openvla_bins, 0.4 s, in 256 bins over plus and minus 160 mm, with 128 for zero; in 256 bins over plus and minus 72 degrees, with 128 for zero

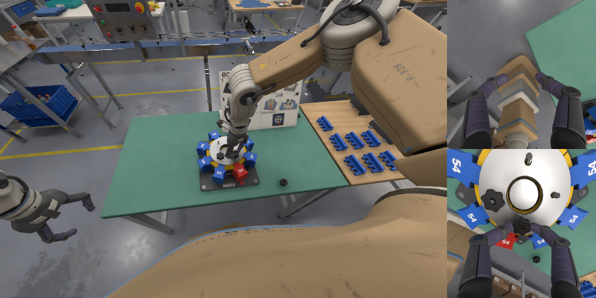R 48 18 609, 0 58 82, 64 -63 44, 24, tips 0 -20 145, 0 21 146. L -411 203 430, 0 58 82, 29 -78 55, 47, tips 0 32 146, 0 -32 146. Base. Head -17 54. Camera 621, 0 -58 -82

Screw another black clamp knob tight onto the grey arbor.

128 128 128 127 176 195 19 128 128 128 128 128 128 128 128 128 128 128 128 96 128 128 128 128 128 128 128 128 128 128 128
